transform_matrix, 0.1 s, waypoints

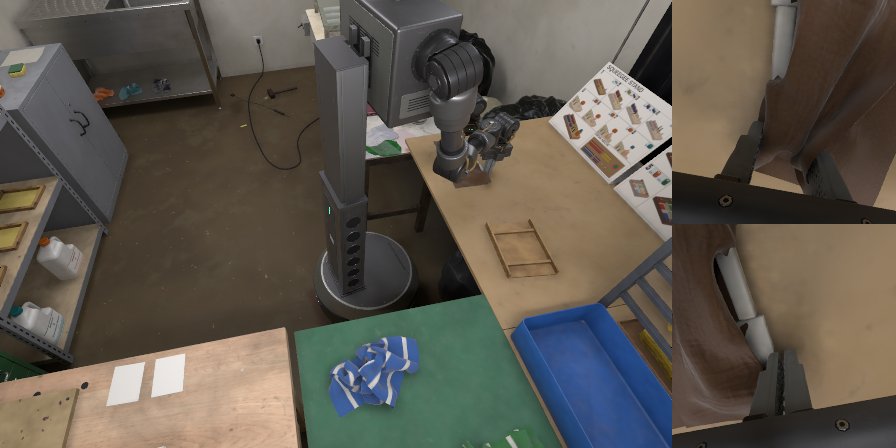R 473 -107 858, 0 0 -100, 98 -21 -1, 4. L 471 48 860, 8 -2 -100, -95 29 -8, 40. Base. Camera -466 -911 1864, 21 60 -77, 93 -37 -4
right matrix: 0.206 0.979 -0.005 0.473 0.979 -0.206 0.004 -0.107 0.003 -0.005 -1.000 0.858; gripper: 0.004
left matrix: -0.295 -0.952 0.080 0.471 -0.955 0.294 -0.021 0.048 -0.004 -0.083 -0.997 0.860; gripper: 0.040
base: 0.000 0.000 0.000

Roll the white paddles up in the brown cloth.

right matrix: 0.206 0.978 -0.003 0.474 0.978 -0.206 0.002 -0.121 0.001 -0.004 -1.000 0.857; gripper: 0.007
left matrix: -0.295 -0.952 0.080 0.471 -0.955 0.294 -0.021 0.047 -0.004 -0.082 -0.997 0.860
base: 0.001 0.000 0.001
